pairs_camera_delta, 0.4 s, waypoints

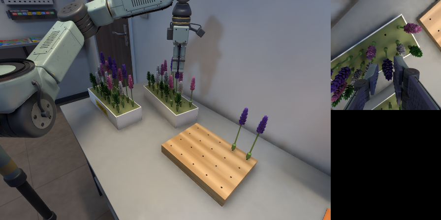R 50 -173 659, -3 83 56, -3 56 -83, 23. Base. Camera 461, 2 -82 -56

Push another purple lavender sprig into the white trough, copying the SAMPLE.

position x=+3 y=-32 z=-25 rotation rx=+0.4 ry=-0.3 rz=-0.4
